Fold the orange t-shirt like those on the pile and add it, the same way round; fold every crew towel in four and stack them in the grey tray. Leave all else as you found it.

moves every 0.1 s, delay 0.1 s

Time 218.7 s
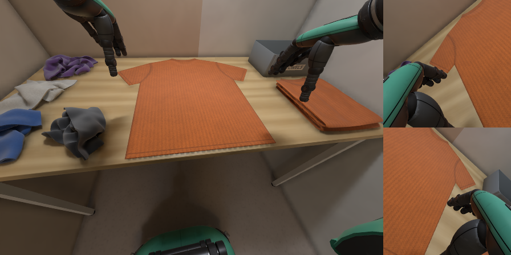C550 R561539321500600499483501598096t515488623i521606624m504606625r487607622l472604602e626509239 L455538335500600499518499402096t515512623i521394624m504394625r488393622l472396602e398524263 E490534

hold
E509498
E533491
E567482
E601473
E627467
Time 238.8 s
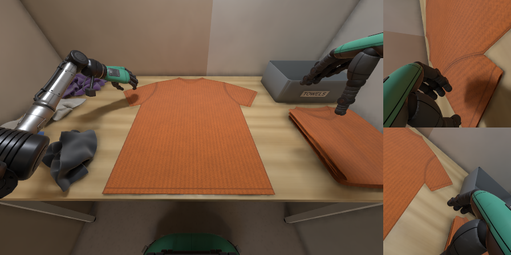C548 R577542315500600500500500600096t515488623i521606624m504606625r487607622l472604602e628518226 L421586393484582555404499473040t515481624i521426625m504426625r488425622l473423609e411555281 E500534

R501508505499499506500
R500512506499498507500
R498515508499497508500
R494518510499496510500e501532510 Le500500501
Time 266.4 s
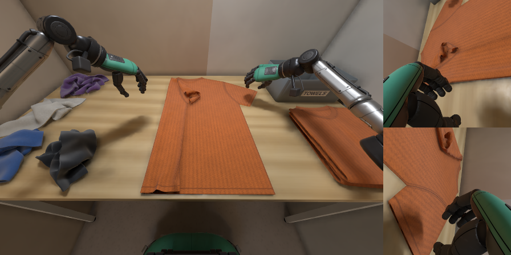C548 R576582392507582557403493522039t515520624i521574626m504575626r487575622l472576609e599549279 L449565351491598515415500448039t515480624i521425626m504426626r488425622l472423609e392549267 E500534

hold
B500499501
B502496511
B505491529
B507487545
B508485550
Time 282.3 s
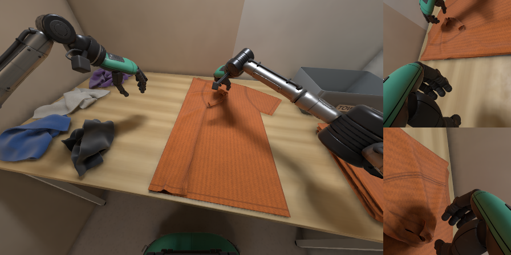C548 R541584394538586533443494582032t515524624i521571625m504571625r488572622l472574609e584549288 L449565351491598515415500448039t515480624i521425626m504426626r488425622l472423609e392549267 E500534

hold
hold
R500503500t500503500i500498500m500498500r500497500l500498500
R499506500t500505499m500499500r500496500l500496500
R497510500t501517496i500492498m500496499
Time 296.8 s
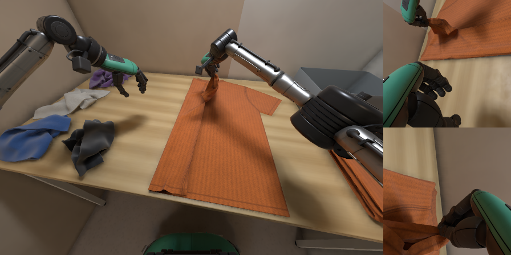C548 R525571400537586536441492580000t515547624i521552626m502549627r488547622l472549609e567542294 L449565351491598515415500448039t515480624i521425626m504426626r488425622l472423609e392549267 E500534

R483478502507488499500
R481476503508487499500
R479477503508487499500
R478478503508487499500
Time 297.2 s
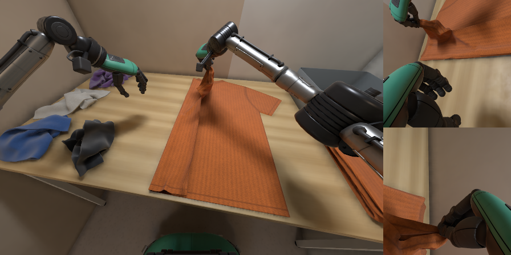C548 R518563402532581550429486569000t515547624i521552626m502549627r488547622l472549609e568540294 L449566351491598515415500448039t515480624i521425626m504426626r488425622l472423609e392550267 E500534

R477480503508487499500
R476482504508488500500
R475483504507488501500
R474483504507488501500
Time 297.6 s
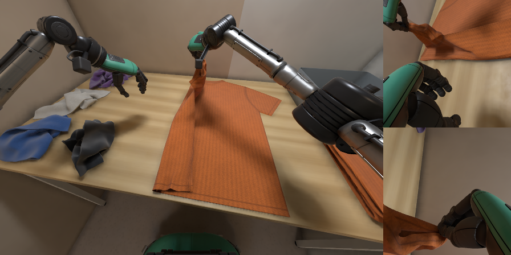C548 R508554404523574563418480553000t515547624i521553626m502549627r488547622l472549609e566539295 L449565351491598515415500448039t515480624i521425626m504426626r488425622l472423609e392549268 E500534

R473484504506489502500
R473486505506489502500
R473488505506489502500
R475491504505491502500
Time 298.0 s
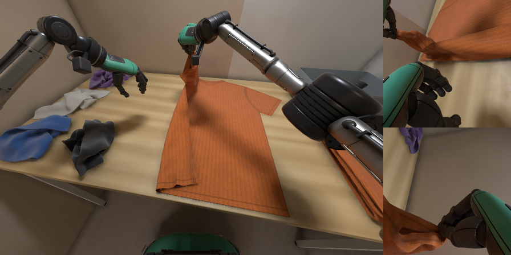C548 R498548406512569571412475539000t515547624i521553626m502549627r488547622l472549609e559537295 L449565351491598515415500448039t515480624i521425626m504426626r488425622l472423609e392549268 E500534

R479493503504493501500
R485495502503495501500i497474486
R491496501502497501500
hold
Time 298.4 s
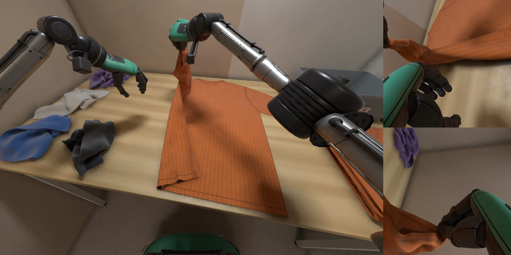C548 R488545407501565576408471526000t515547624i521553626m502549627r488547622l472549609e552535295 L449565351491598515415500448039t515480624i521425626m504426626r488425622l472423609e392549267 E500534

hold
hold
hold
hold
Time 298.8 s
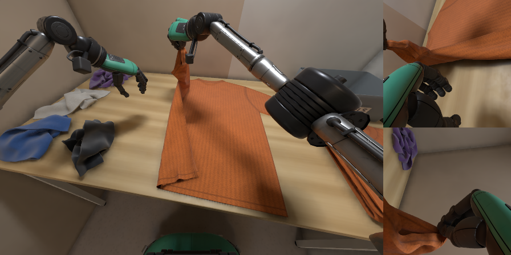C548 R487544408500564577408470524000t515548623i522552626m502550627r488547622l472549609e551535295 L449565351491598515415500448039t515480624i521425626m504426626r488425622l472423609e392549267 E500534

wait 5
L501500497t500499500i500502500m500501500r500503500l500503500
L503500494500501500500t501493499i500505499m500503499
L505500490500502500500t500497500i500503500
L507499485500503500500t501494499i500504499
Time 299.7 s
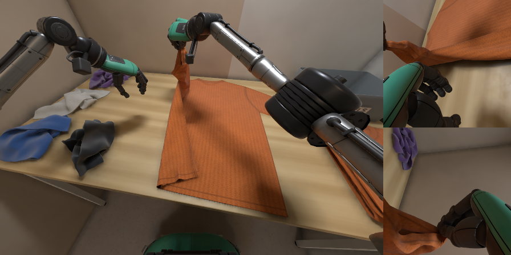C548 R487544408500564577408470525000t515548623i522552626m502550627r488547622l472549609e551535295 L449566350491598515415500448038t515480624i521426626m504426626r488427622l472425609e391550267 E500534

L510500479500504500500t500502500i501500500
L513501475499505500500
L515503470499506499500
L518504467499507499500i500499500
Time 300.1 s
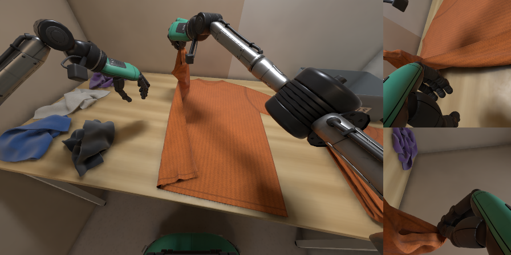C548 R487544408500564577408470525000t515548623i522552626m502550627r488547622l472549609e551535295 L453566342491598515412500453032t515477624i521430625m504429625r488428622l472426609e389550264 E500534

L519506465499507500500
L520506465499507500500
L520507465499508500500
L521508466499508499500
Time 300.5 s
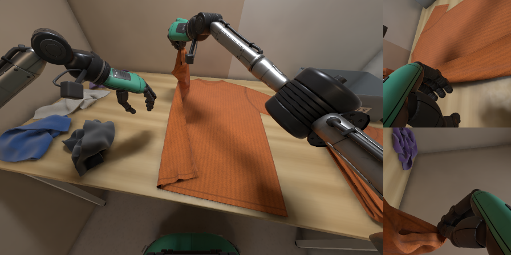C548 R487544408499564577408470524000t515548623i522552626m502550627r488547622l472549609e551535295 L461568328493599515408500461034t515478624i521429625m504429625r488428622l472426609e386551259 E500534

L521509467498508499500
L521510468498507500500
L522510469499507500500
L522511469499507499500e499502498
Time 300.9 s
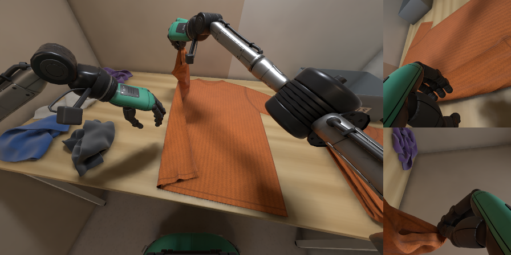C548 R487544408500564577408470525000t515548623i522552626m502550627r488547622l472549609e551535295 L470572314495599514404500472034t515478624i521429625m504429625r488428622l472426609e385553257 E500534

L524511468499507499500
L526512467500505499500
L529514466500504499500
L529517466500504499500
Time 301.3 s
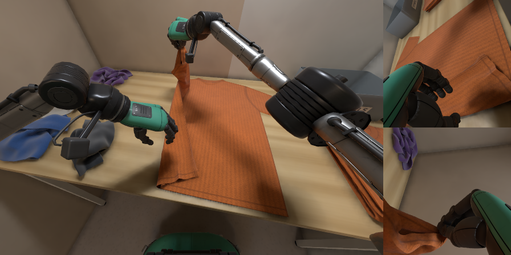C548 R487544408500564577408470525000t515548623i522552626m502550627r488547622l472549609e551535295 L479576301497599514402500481034t515478624i521429625m504429625r488428622l472426609e386554256 E500534

L525520471500504499500
L520521477500504499500
L512522487
L506522494500502500500
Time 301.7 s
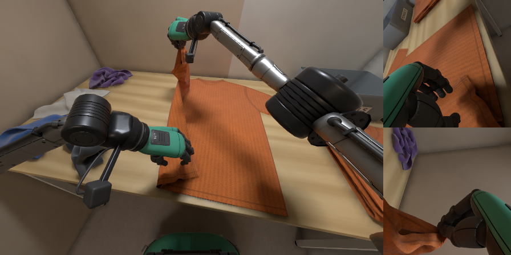C548 R487544408500564577408470525000t515548623i522552626m502550627r488547622l472549609e551535295 L490584289499599514401501486034t515478624i521429625m504429625r488428622l472426609e389560258 E500534

L501521498
L500519499
L499514500
L500509500
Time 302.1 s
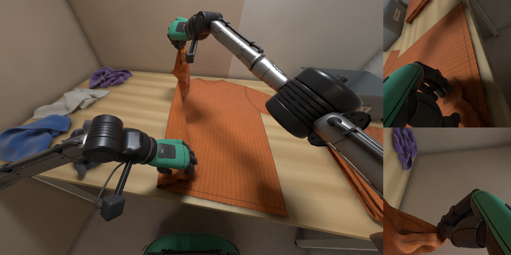C548 R487544408500564577408470525000t515548623i522552626m502550627r488547622l472549609e551535295 L491592288500599514401501488034t515478624i521429625m504429625r488428622l472426609e389563256 E500534

hold
L500501500r500502500l500502500
Lt500495500i500502500r500505500l500505500
Lt501491499i500504500m500502500
